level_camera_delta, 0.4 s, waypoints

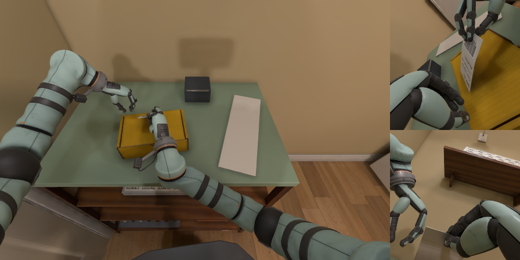R -140 394 395, -51 39 77, 16 -83 53, 0, tips 13 36 103, 18 41 105, 3 45 104. L -239 422 460, 1 100 0, -93 1 -37, 11, tips 13 -28 105, 18 -51 105, 3 -51 106. Base. Camera 542, 1 76 65, 100 -1 0

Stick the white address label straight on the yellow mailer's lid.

R503528486500500500500t508522489i498481490m500493496 L500500500500500500499t500500500i500500499 B500500500
